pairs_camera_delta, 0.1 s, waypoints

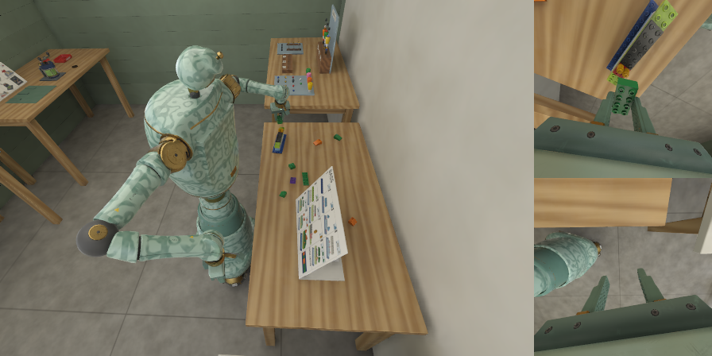R -167 345 919, 3 67 74, 17 73 -67, 50. L 76 -375 1566, -1 46 89, -98 18 -11, 31. Base. Camera 1087, -3 -67 -74

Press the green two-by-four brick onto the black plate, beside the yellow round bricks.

R: position x=+1 y=+0 z=+0 rotation rx=-0.1 ry=+0.5 rz=+0.3 | L: position x=+0 y=+64 z=-8 rotation rx=+0.8 ry=+15.7 rz=+17.2 grip=-29 | base forward=+0 left=+0 turn_left=+0.0
